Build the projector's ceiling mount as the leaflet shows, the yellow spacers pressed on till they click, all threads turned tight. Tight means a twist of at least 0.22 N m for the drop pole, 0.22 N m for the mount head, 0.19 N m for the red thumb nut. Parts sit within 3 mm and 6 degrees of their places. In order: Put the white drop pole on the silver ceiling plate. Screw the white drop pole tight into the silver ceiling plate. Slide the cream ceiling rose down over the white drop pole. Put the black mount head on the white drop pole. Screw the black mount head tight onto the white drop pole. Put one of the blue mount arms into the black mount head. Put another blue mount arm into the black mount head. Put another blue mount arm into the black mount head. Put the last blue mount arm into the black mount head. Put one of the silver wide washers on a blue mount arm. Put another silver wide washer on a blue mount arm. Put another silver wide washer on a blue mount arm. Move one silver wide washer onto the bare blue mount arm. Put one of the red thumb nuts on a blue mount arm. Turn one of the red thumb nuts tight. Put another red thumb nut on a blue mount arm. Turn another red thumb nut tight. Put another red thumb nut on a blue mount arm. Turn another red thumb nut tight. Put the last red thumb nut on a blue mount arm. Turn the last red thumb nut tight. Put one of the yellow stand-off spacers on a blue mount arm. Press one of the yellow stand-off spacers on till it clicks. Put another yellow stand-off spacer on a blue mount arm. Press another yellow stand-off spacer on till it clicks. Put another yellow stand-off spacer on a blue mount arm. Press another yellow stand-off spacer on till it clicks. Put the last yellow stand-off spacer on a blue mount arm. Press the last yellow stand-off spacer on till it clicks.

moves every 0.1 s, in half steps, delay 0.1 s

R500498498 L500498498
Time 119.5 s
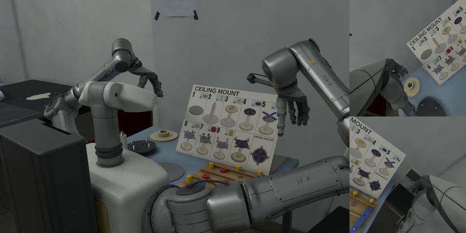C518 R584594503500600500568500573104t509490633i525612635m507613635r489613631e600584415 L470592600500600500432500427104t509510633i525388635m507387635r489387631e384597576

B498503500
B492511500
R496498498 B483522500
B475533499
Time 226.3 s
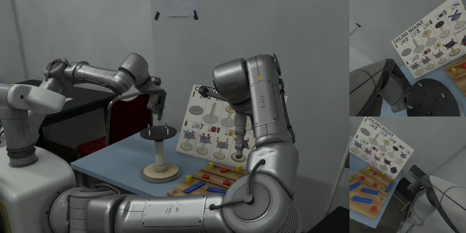C518 R547593466500600500568500573104t509490633i525612635m507613635r489613631e532581370 L481600557500600500454500411000t522452587i519448634m506453581r489456572e389559575

L498524502e502506504
L498522500
L504516498
L512510495
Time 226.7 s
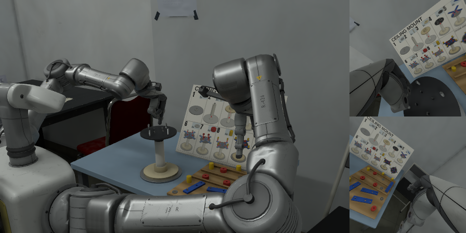C518 R547593466500600500568500573104t509490633i525612635m507613635r489613631e532581370 L481605557500600500454500411000t522452587i519448634m506453581r489456572e389560576

L525504492
L531502487
L536500475
L535498463i500502499
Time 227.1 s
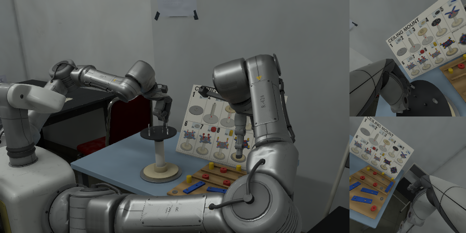C518 R547593466500600500568500573104t509490633i525612635m507613635r489613631e532581370 L487606555500600500454500411000t522452587i519448634m506453581r489456572e394561575

L528498454
L517498447
L501498444i500501500
L487498443i500500501
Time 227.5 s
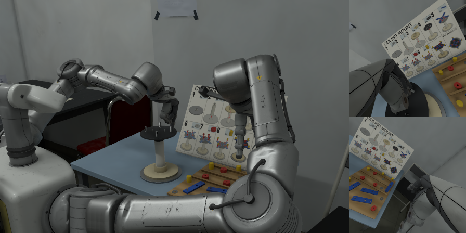C518 R547593466500600500568500573104t509490633i525612635m507613635r489613631e532581370 L493606546500600500454500411000t522452587i519449634m506453581r489456572e403560571

L474498448i500502500
L464498455i500501500
L453498464e486484497
L446498475e476484502
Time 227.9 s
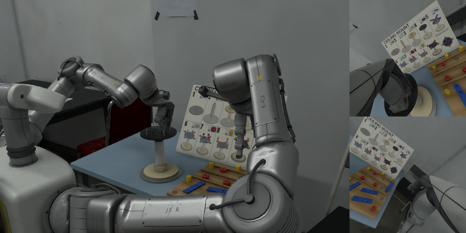C518 R547593466500600500568500573104t509490633i525612635m507613635r489613631e532581370 L486606535500600500454500411000t522452587i518448635m506453581r489456572e404556568

L443498489i500501500
L442500501
L443500513
L446500525
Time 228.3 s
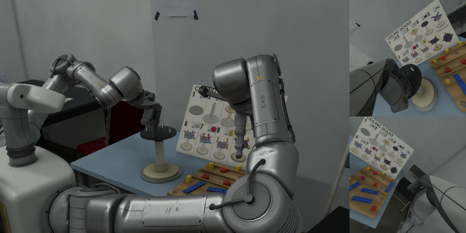C518 R547593466500600500568500573104t509490633i525612635m507613635r489613631e532581370 L475606534500600500454500411000t522452587i519449634m506453581r489456572e395555571

L455498536
L464498545
L477498552
L489500557
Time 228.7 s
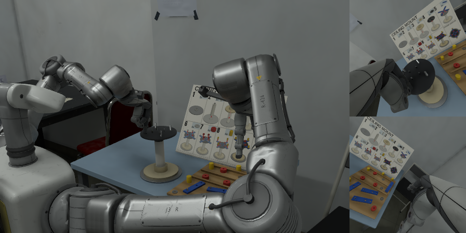C518 R547593466500600500568500573104t509490633i525612635m507613635r489613631e532581370 L468606541500600500453500412000t522452587i519449634m506453581r489456572e387556574

L501500556
L513500555
L528498549
L539498540
